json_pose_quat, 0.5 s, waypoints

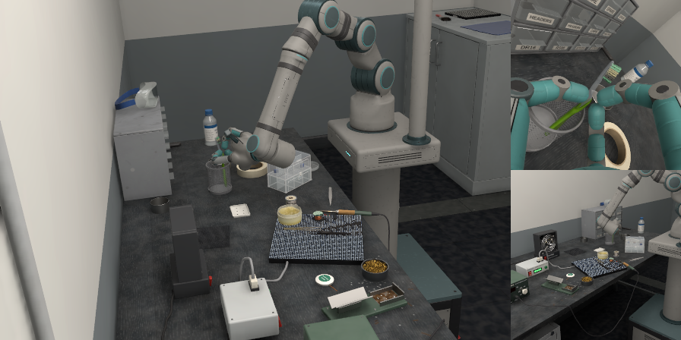R 553 11 136, 52 -83 -21, -82 -55 18, 13, tips 0 -21 161, 10 7 160, -14 9 160. Camera 735 1834 849, -14 -91 -40, -98 18 -6
{"arm": {"position": [0.553, 0.011, 0.136], "rotation": [0.355, 0.711, -0.315, 0.520], "gripper": 0.013, "thumb": [0.000, -0.021, 0.161], "index": [0.010, 0.007, 0.160], "middle": [-0.014, 0.009, 0.160]}}

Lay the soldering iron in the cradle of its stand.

{"arm": {"position": [0.553, 0.011, 0.137], "gripper": 0.032, "thumb": [0.000, -0.027, 0.161], "index": [0.022, 0.013, 0.161], "middle": [-0.022, 0.013, 0.161]}}
